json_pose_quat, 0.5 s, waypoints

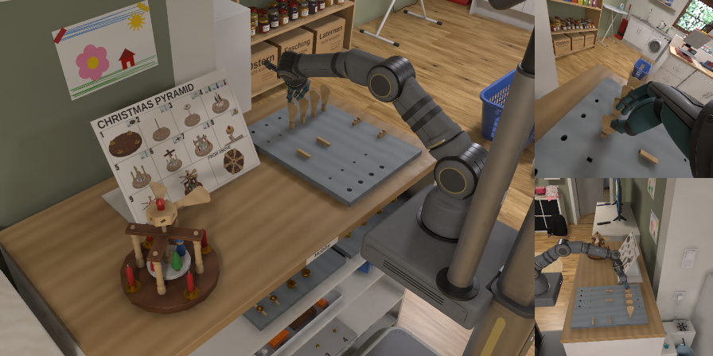R 658 -75 133, 34 1 -94, 1 -100 -1, 18, tips 13 24 105, 20 54 105, 5 55 105. Base. Camera -309 976 971, 56 -54 -63, -69 -72 1
{"arm": {"position": [0.658, -0.075, 0.133], "rotation": [0.004, -0.985, -0.004, -0.174], "gripper": 0.018, "thumb": [0.013, 0.024, 0.105], "index": [0.020, 0.054, 0.105], "middle": [0.005, 0.055, 0.105]}, "base": [0.000, 0.000, 0.000]}

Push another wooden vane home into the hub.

{"arm": {"position": [0.658, -0.075, 0.090], "rotation": [0.001, -0.985, -0.005, -0.171], "thumb": [0.012, 0.024, 0.105], "index": [0.020, 0.054, 0.106]}}
